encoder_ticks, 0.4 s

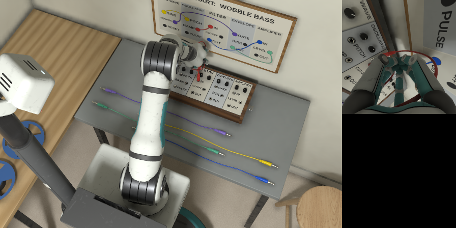R joints -12 46 97 -73 14 150, 746 82 943, 56 -12 -82, 25 -92 31, 4, tips 0 -10 145, 9 -3 144, 5 7 144, -5 10 145, -5 -1 143. Torso joints 767. Base. Camera -238 -257 2347, 43 22 -88, 41 -91 -3
1916,2573,3153,1215,2208,3755,4,0,-10,145,9,-3,144,5,7,144,-5,10,145,-5,-1,143,767,0,0,2048

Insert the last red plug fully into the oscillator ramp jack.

1915,2516,3164,1360,2227,3607,0,0,1,138,-6,2,134,-4,-5,134,5,-6,133,9,3,133,767,0,0,2048
